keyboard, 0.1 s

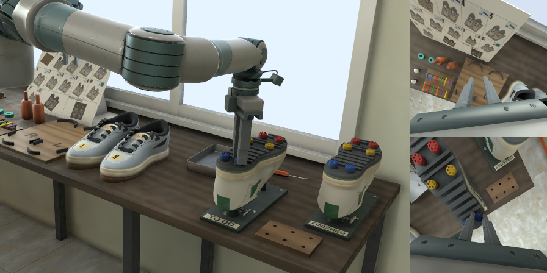R 112 453 1135, 0 100 0, 26 0 -96, 23. L -479 377 1819, 0 100 -1, 100 0 -4, 28. Base. Camera 637, 2 33 94, 100 -6 0

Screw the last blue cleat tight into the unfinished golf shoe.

R> e5 x23
